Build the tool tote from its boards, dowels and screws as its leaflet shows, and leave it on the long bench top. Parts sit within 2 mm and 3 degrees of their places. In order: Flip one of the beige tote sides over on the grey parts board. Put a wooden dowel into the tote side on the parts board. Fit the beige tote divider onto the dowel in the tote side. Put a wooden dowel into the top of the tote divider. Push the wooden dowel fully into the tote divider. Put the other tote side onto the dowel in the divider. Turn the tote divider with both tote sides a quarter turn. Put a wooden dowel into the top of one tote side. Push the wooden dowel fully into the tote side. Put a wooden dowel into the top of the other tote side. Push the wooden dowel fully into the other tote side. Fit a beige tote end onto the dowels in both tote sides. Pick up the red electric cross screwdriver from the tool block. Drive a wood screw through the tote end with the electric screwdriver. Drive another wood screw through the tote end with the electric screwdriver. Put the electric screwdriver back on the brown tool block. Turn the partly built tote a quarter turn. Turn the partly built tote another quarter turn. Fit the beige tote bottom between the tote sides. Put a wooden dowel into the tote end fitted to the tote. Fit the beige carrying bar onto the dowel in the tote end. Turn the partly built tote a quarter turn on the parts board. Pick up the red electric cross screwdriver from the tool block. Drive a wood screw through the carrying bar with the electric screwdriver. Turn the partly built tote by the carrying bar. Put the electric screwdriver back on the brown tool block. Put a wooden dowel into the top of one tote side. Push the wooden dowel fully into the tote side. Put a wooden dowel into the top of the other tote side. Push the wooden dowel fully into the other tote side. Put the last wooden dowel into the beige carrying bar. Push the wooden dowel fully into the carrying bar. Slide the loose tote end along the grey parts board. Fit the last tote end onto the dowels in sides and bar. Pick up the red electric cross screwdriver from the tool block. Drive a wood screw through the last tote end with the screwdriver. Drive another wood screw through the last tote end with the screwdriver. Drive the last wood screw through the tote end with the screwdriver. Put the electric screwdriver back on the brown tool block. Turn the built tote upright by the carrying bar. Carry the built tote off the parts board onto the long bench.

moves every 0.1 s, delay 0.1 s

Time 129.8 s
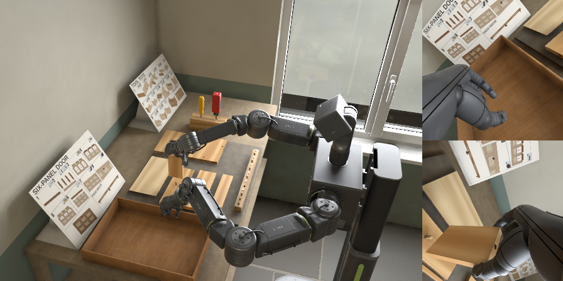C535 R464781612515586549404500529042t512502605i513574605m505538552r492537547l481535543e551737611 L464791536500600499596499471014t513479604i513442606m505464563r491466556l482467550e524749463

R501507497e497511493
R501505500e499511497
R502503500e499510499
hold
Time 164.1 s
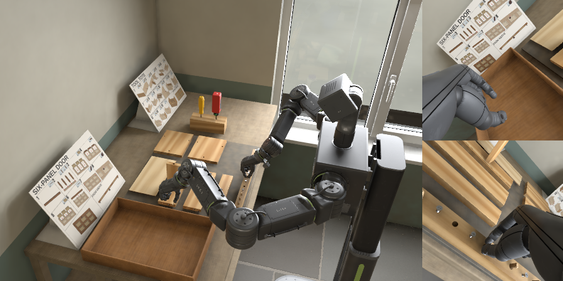C535 R545812618501600499404501529000t513532605i514545606m506537561r491534555l482533550e607739670 L465771536500600499596499471014t513479604i513442606m505464563r491466556l482467550e524730463

Ri501497499m500500497l500500498
Ri501496499r500501498
Rt500503499
hold
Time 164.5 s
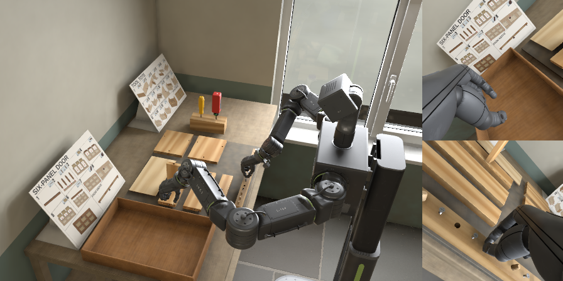C535 R545812618501600500404501529000t513534604i514544605m506537558r492534552l482533547e607739670 L465771537500600499596499471014t513479604i513442606m505464563r491466556l482467550e524730463

hold
Rt500502499i500498499
Rt500497500i499504500m500500502r500500502l500500501
Rt500491500i499510500m500500504r500500503l500500503
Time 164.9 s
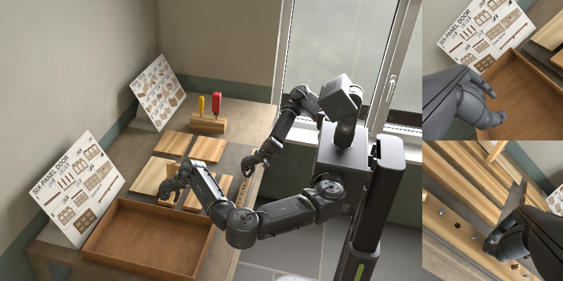C535 R545812619501600500404501529000t513534604i514543605m506537557r492534551l482533547e607739670 L465771537500600499596499471014t513479604i513442606m505464563r491466556l482467550e524730463

Rt500490501i499511501m500500505
Ri499509500m500499503r500500502
Ri499504500m500500501
hold
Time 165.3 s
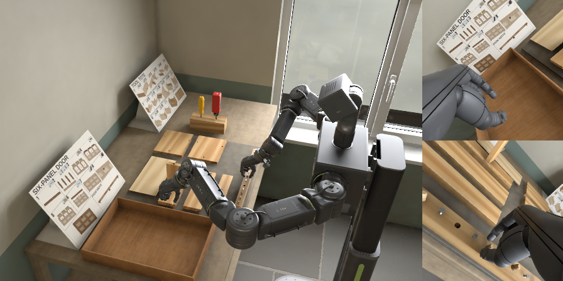C535 R545812619501600500404501529008t513525605i513554605m506537562r492534554l482533549e607739670 L465771537500600499596499471014t513479604i513442606m505464563r491466556l482467550e524730463

hold
R501498500r500500501
R502496500
R502492500501500501500
R502489499
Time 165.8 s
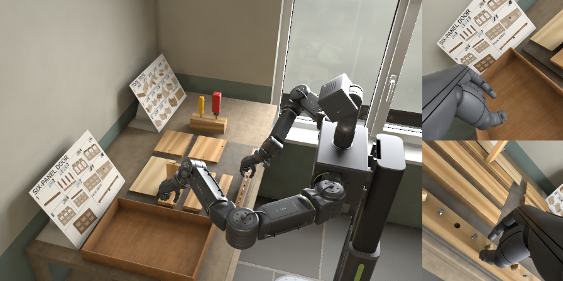C535 R545812619501600499404501529010t513523605i513555605m506537562r492534555l482533550e608739670 L465771537500600499596499471014t513479604i513442606m505464563r491466556l482467550e524730463

R501488499
R501489499
R501492500500499500500
hold
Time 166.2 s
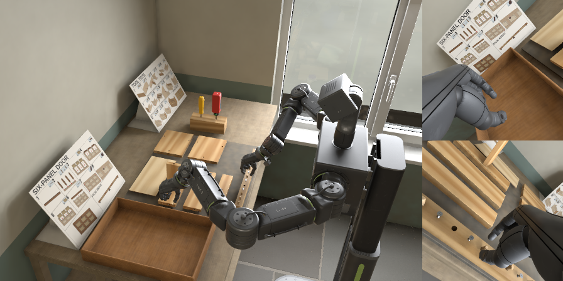C535 R545808618500600500404500529010t513523605i513555605m506537562r492534556l482533550e609738670 L465771537500600499596499471014t513479604i513442606m505464563r491466556l482467550e524730463

hold
hold
R501502500
R501505501
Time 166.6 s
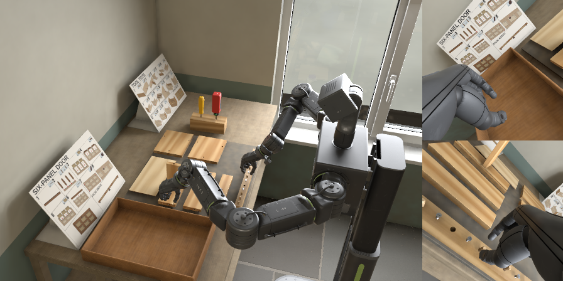C535 R545807619500600500404500529010t513523605i513555605m506537562r492534556l482533550e609737670 L465771537500600499596499471014t513479604i513442606m505464563r491466556l482467550e524730463

R502509502
R502511503
R502511503
R501508502
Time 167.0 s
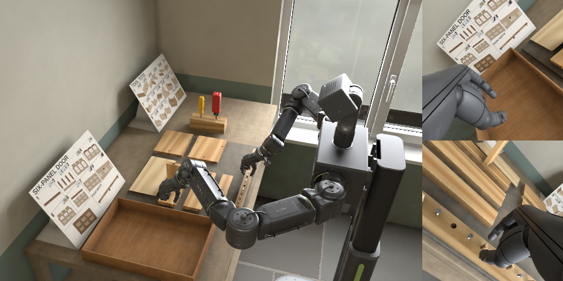C535 R545810619500600500404500529010t513523605i513555605m506537562r492534556l482533550e609738670 L465771537500600499596499471014t513479604i513442606m505464563r491466556l482467550e524730463

R501504501
hold
R501500500
hold
Rt500506500i501495500
hold
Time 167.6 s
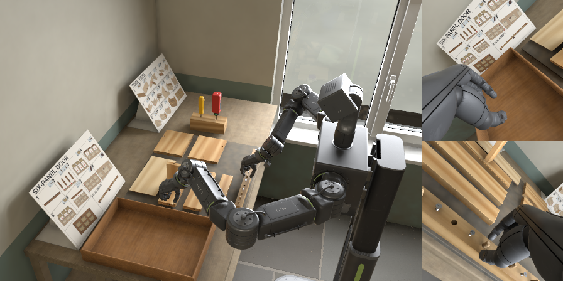C535 R545812620500600500404500529010t513523605i513555605m506537562r492534556l482533550e610739670 L465771537500600499596499471014t513479604i513442606m505464563r491466556l482467550e524730463

Rt500506500i500495500
Rt500506500i500495500
Rt500506500i500495500
Rt500506500i501495500
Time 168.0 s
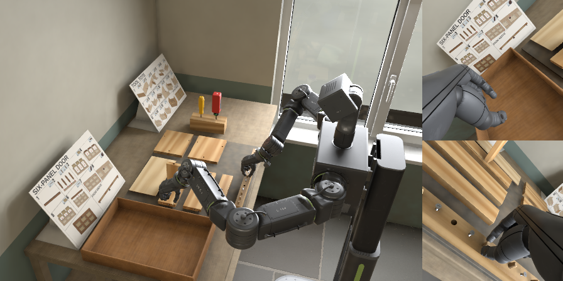C535 R545812620500600500404500529000t513530605i513549605m506537562r492534556l482533550e610739670 L465771537500600499596499471014t513479604i513442606m505464563r491466556l482467550e524730463

Rt500504498i501496498
Rt501508496i502492496m500500498r500500498l501500498
Ri501492497m500500497
Rt501509497i501491498r500500498
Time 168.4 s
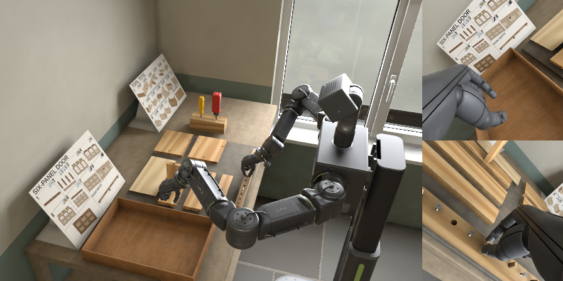C535 R545812620500600500404500529000t513532605i514548605m506537562r492534555l482533549e610739670 L465771537500600499596499471014t513479604i513442606m505464563r491466556l482467550e524730463

Rm500500497r500500498l500500498
Rr500500498
hold
Rm500500497r500500498l500500498
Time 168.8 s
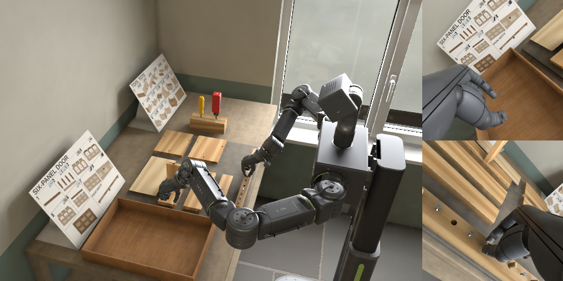C535 R545812620500600500404500529000t513532604i513548606m506537558r492534552l482533547e610739670 L465771537500600499596499471014t513479604i513442606m505464563r491466556l482467550e524730463

R501498499
R501494499
R501487499m500500499r500501498l500501499
R501478500
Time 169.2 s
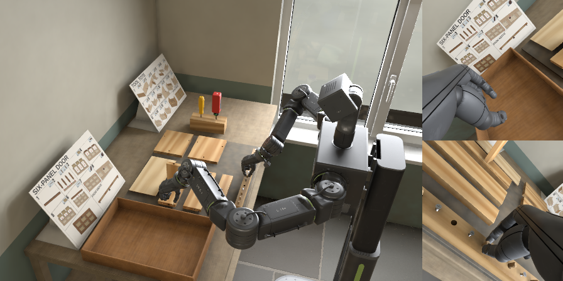C535 R545811620500600500404500529000t513532604i513548606m506537555r492534550l482533545e610739670 L464771537500600499596499471014t513479604i513442606m505464563r491466556l482467550e524730463

R499469499e502485501
R496461499
R490453498t501508498i501493497r500501499
R486448498t501506499i501495498r499500500
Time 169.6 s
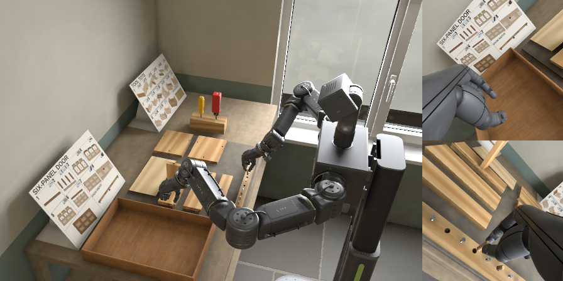C535 R545802620500600500404500529000t513532604i513547606m506537555r492535549l482534544e611735671 L465771537500600499596499471014t513479604i513442606m505464563r491466556l482467550e524730463

R481445497m500500501r500500501l500500501
R477445497m500500502
R470452496r500500501
R462462495e470478490
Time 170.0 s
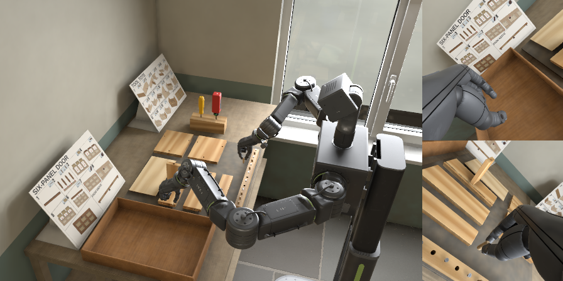C535 R538784619500600500404500529000t513532605i514548606m506537556r492535549l482534545e609727671 L465771537500600499596499471014t513479604i513442606m505464563r491466556l482467550e524730463

R453476494
R445487493
R440495493500501500500
R438499493
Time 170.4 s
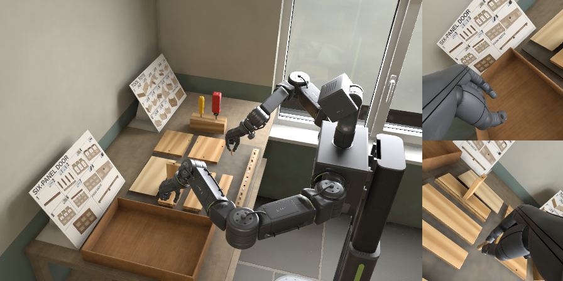C535 R523774618500600500404500529000t513532605i514548606m506537557r491535550l482534545e598721667 L465771537500600499596500471014t513479604i513442606m505464563r491466556l482467550e524730463

R437500493t502507498i501493498
R437501492i501492497
R437501493t502508497i501491497m500500499r500500499
R437501493t501509497m500500498l501500499
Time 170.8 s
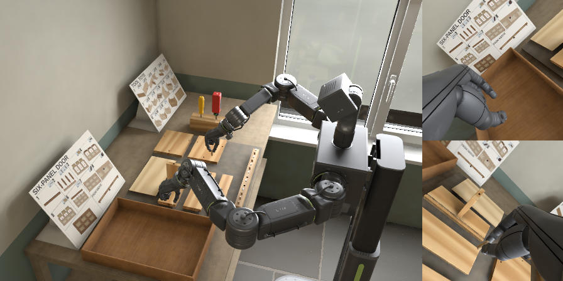C535 R501773616501600500404501529000t513532605i514548606m506537557r491535550l482534545e582721658 L464771537500600499596500471014t513479604i513442606m505464563r491466556l482467550e524730463

R437501493
R437502493
R441503494r500501499
R449506495
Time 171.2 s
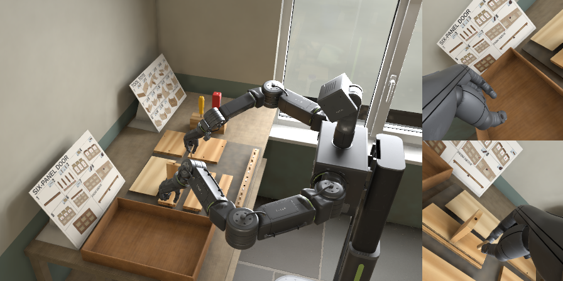C535 R482774614502600500404502529000t514532605i513548606m506537555r492535549l482534544e567722645 L464771536500600499596500471014t513479604i513442606m505464563r491466556l482467550e524730463

R461511496
R475516498
R487517500501500501500
R496515501
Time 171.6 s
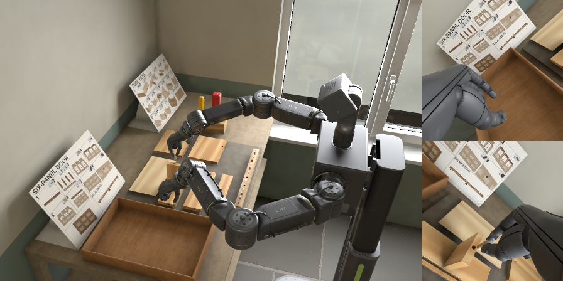C535 R464776611501600500404501529000t514532605i513548606m506537555r492536548l482534544e557726631 L464771536500600499596499471014t513479604i513442606m505464563r491466556l482467550e524730463

R500510501t500507498i501492498
Rt500505498i501494498r500499501
R502502501m500500501l500500501
Rm500500502
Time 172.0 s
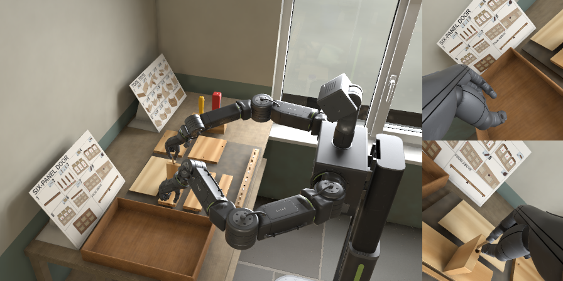C535 R462780612501600500404501529000t513532605i513548606m506537555r492536549l482534544e556729630 L464771536500600499596499471014t513479604i513442606m505464563r491466556l482467550e524730463

Ri501495498r500500501
hold
hold
hold
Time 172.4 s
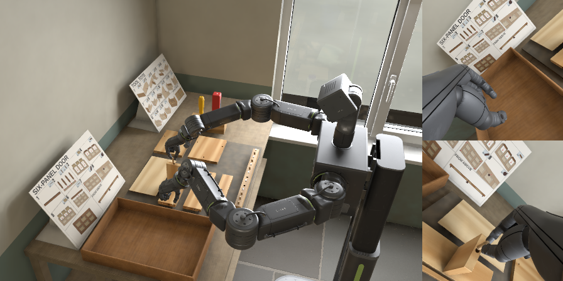C535 R462781612501600500404501529000t513532605i514548605m506537557r492535550l482534545e556729630 L464771536500600499596499471014t513479604i513442606m505464563r491466556l482467550e524730463

R503499501
hold
hold
hold
R502500501500500501500
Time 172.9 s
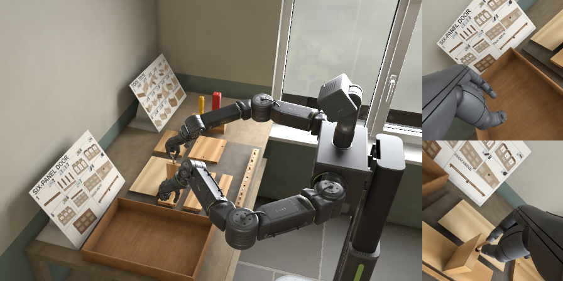C535 R462781612501600500404501529000t513532605i514548605m506537557r492535550l482534545e557729630 L464771536500600499596499471014t513479604i513442606m505464563r491466556l482467550e524730463

R503501502499500502500
R504503502499500503500
R504504503499500503500
R503504502
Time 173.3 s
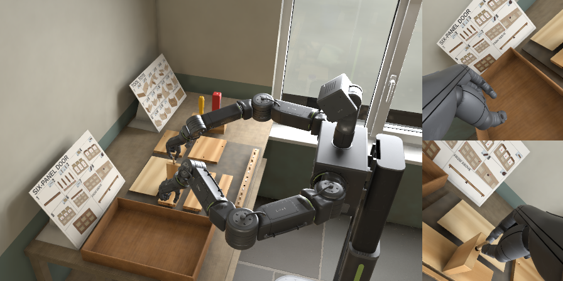C535 R463781612498600500404499529000t513532605i514548605m506537557r492535550l482534545e557729632 L464771536500600499596499471014t513479604i513442606m505464563r491466556l482467550e524730463

R502504502500500502500
hold
R502502500
R502500500
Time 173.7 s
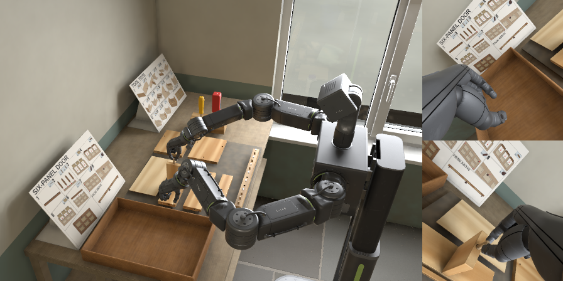C535 R463783613496600500404497529000t513532605i514548605m506537557r492535550l482534545e558730633 L464771536500600499596499471014t513479604i513442606m505464563r491466556l482467550e524730463

hold
hold
Rt500503499r500500501l500499501
hold
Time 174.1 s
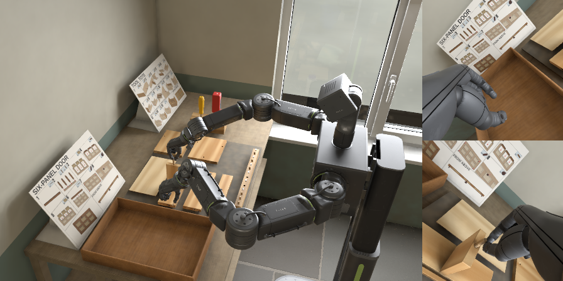C535 R463783613496600500404497529000t513535604i514545604m506537557r492535550l482534545e558730633 L464771536500600499596499471014t513479604i513442606m505464563r491466556l482467550e524730463

Rt500502501i500498501m499500506r500499505l500499505
R501499499
Rt500501500i500497500
Rt500506498i501493498m500500501l501500500
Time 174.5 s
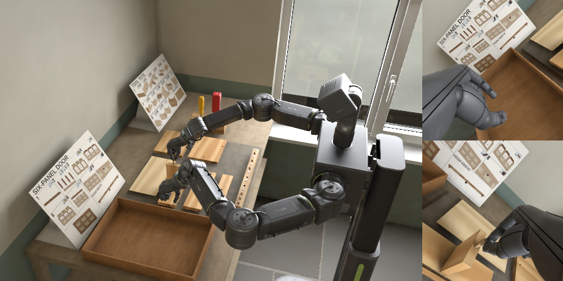C535 R463783613496600500404497529000t513535605i514545606m505537562r492534555l482533550e558730633 L464771536500600499596499471014t513479604i513442606m505464563r491466556l482467550e524730463

Rm500500497r500500498l501500498
R502499500t501507498
Rr500500498l500500498
Rm500500498r500500498l500500498
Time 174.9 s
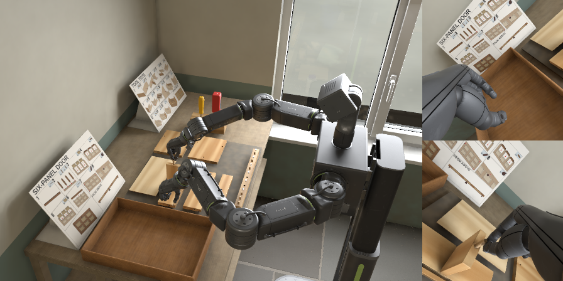C535 R463783613496600500404497529000t512535605i514544606m505537560r492534554l482533548e558730633 L464771536500600499596499471014t513479604i513442606m505464563r491466556l482467550e524730463

hold
Rt501505498l500501499
hold
R502500500
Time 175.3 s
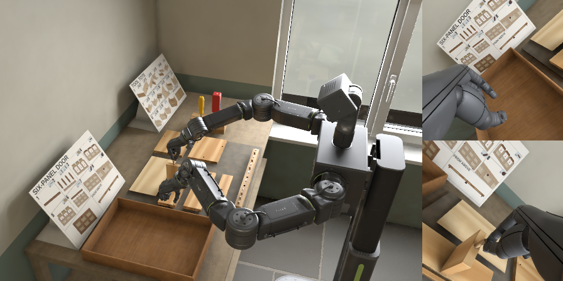C535 R463783613496600500404497529000t512535605i514544606m505537558r492534552l482534547e558730633 L464771536500600499596499471014t513479604i513442606m505464563r491466556l482467550e524730463

Rt501507498
R502501500
Rt501505499i501496499
Rt501498500i500502500m500500501r500500501l500500501
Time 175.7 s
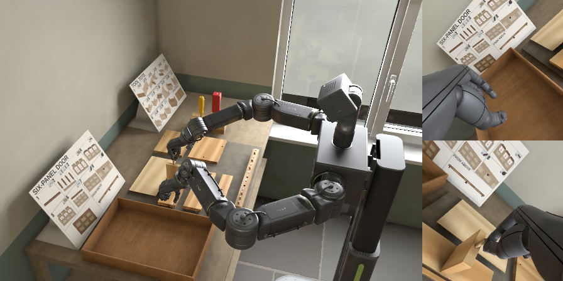C535 R463783613496600500404497529000t512535605i514544606m505537558r492534552l482534546e558730633 L464771536500600499596499471014t513479604i513442606m505464563r491466556l482467550e524730463

Rt500490500i499510500m500500503r500500502l500499502
Rt500487500i498514500m500500504l500499503
Ri499512499r500500502
Rr500500502
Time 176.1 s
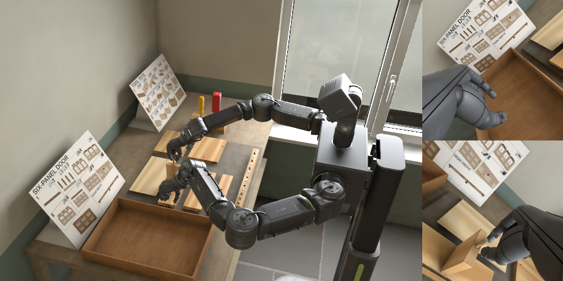C535 R463784613496600500404497529007t512525605i513553606m505537562r492534554l482533549e558730633 L464771536500600499596499471014t513479604i513442606m505464563r491466556l482467550e524730463

hold
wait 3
R502498500
R502496500
R502492500
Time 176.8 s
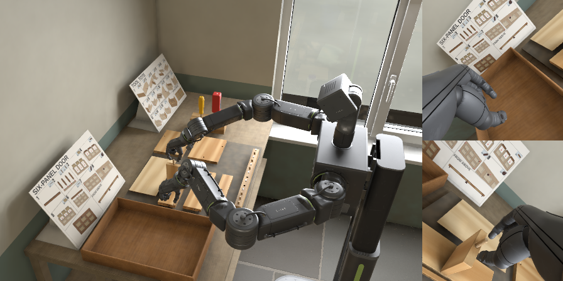C535 R463783613496600500404497529013t512522605i513558605m505537562r492534555l482533550e558730633 L464771536500600499596499471014t513479604i513442606m505464563r491466556l482467550e524730463

R503489500500500499500
R506488499
R509490497500500498500
R511494496500499498500
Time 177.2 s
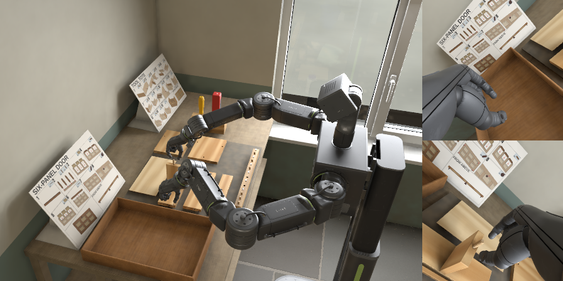C535 R464780612497600500404497529013t512522605i513558605m505537562r492534555l482533550e558729633 L464771536500600499596499471014t513479604i513442606m505464563r491466556l482467550e524730463

R510497496500499498500
R508499498500500498500
R505500499
hold
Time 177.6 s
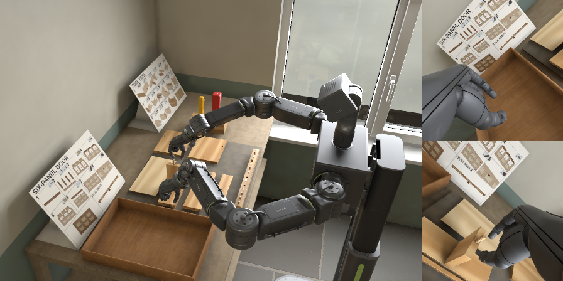C535 R467779611500600500404500529013t512522605i513558605m505537562r492534555l482533550e559727635 L464771536500600499596499471014t513479604i513442606m505464563r491466556l482467550e524730463

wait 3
R502500500
R501501500
R501503500
R501504500
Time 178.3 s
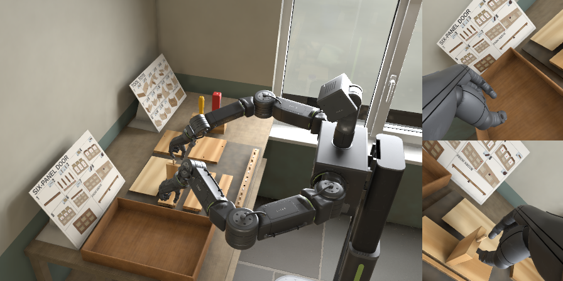C535 R467780611500600500404500529013t512522605i513558605m505537562r492534555l482533550e559727635 L464771536500600499596499471014t513479604i513442606m505464563r491466556l482467550e524730463

R502505500
R502506500
R502506501
R502506500
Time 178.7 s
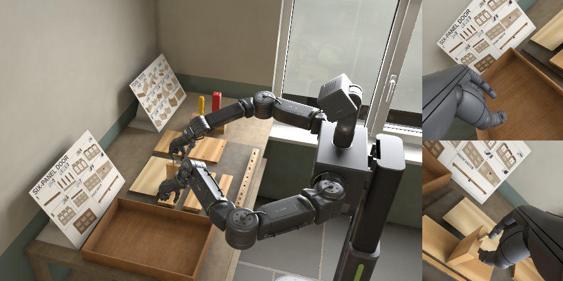C535 R467781611500600500404500529013t512522605i513558605m505537562r492534555l482533550e559728635 L464771536500600499596499471014t513479604i513442606m505464563r491466556l482467550e524730463

R501506500
R501507500
R501506500
R502506500
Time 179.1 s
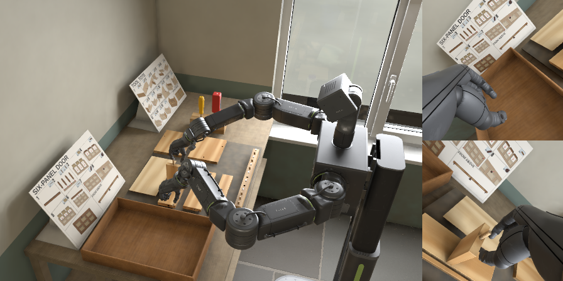C535 R467784611500600500404500529013t512522605i513558605m505537562r492534555l482533550e559729635 L464771536500600499596499471014t513479604i513442606m505464563r491466556l482467550e524730463

R502506500
R502506500
R502506500i499499500
R501506500
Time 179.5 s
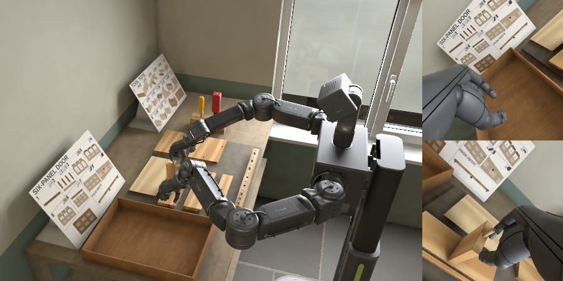C535 R467786611500600500404500529013t512522605i513558605m505537562r492534555l482533550e559731634 L464771536500600499596499471014t513479604i513442606m505464563r491466556l482467550e524730463

R501506500
R502507500
R502510500
R502512500
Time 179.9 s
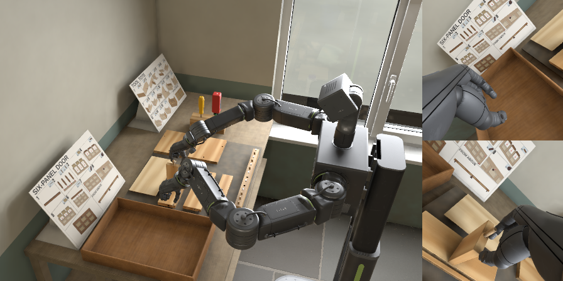C535 R467787611499600500404499529013t512521605i512557605m505537562r492534555l482533550e559731634 L465771536500600499596500471014t513479604i513442606m505464563r491466556l482467550e524730463

R502513500i500500501
R502514500
R502515500
R502516500500499497500
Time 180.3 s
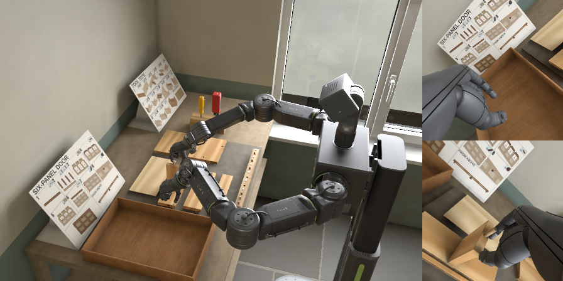C535 R467787611498600500404498529013t512521605i512557605m505537562r492534555l482533550e559732634 L465771536500600499596500471014t513479604i513442606m505464563r491466556l482467550e524730464

hold
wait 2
R502513500i501501501
R502509500i501502501
R502503500
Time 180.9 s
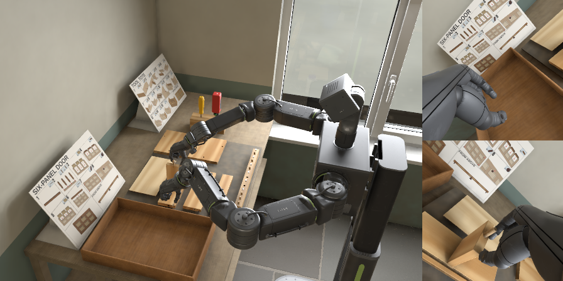C535 R467787611497600501404497528013t512521605i512557605m505537562r492534555l482533550e559732634 L465771536500600499596500471014t513479604i513442606m505464563r491466556l482467550e524730464

R501496500
R501489500
R501483499
R503481499
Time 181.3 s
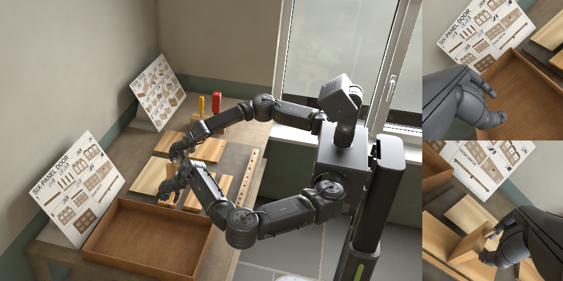C535 R467787611499600500404499528013t512521605i513557606m505537562r492534555l482533550e559731634 L464771537500600499596499471014t513479604i513442606m505464563r491466556l482467550e524730464

R503485499i499499500
Ri499499499
R501497500i499498499
hold
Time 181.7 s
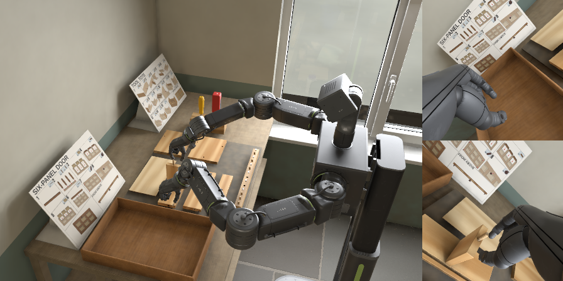C535 R467781611500600500404500528014t512521605i513558606m505537562r492534555l482533550e559728634 L465771536500600499596500471014t513479604i513442606m505464563r491466556l482467550e524730463

hold
hold
R502497500
R502496500
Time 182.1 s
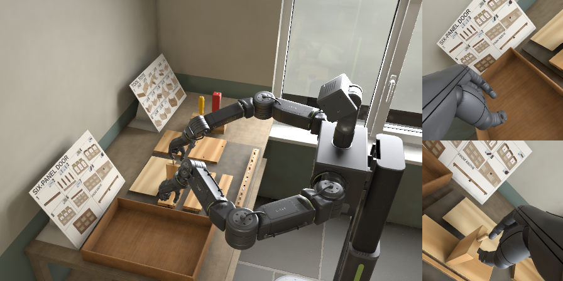C535 R467781611500600500404500528013t512521605i512557605m505537562r492534555l482533550e559728634 L464771536500600499596499471014t513479604i513442606m505464563r491466556l482467550e524730463

R502494498
R501494496500501501500
R501495495
R501497495
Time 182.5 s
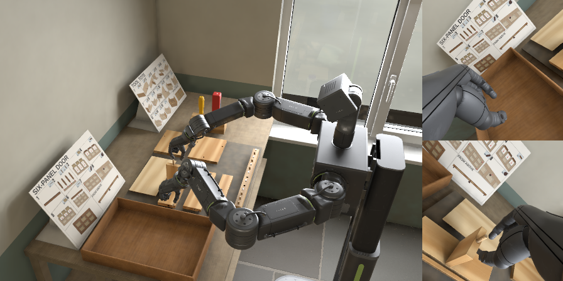C535 R466780610500600500404500529013t512521605i512557605m505537562r492534555l482533550e559727634 L464771536500600499596499471014t513479604i513442606m505464563r491466556l482467550e524730463

R502498497
hold
hold
hold
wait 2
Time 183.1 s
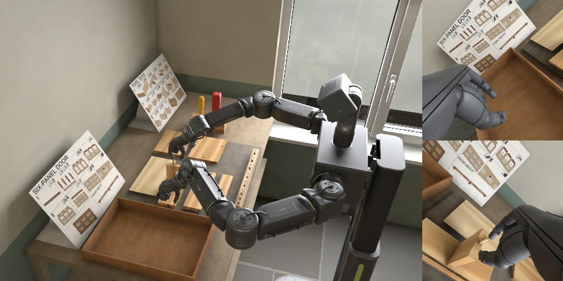C535 R466779609500600500404500529013t512521605i512557605m505537562r492534555l482533550e559727634 L464771536500600499596499471014t513479604i513442606m505464563r491466556l482467550e524730463

R501500500
R501501500
R501503500
R501504501
R501505501
R501505501
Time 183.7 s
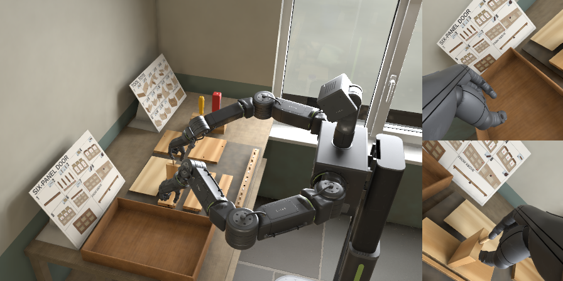C535 R466780609500600500404500529013t512521605i512557605m505537562r492534555l482533550e558727634 L464771536500600499596499471014t513479604i513442606m505464563r491466556l482467550e524730463

R501506500
R502507500i500501500
R502509500
R502510500
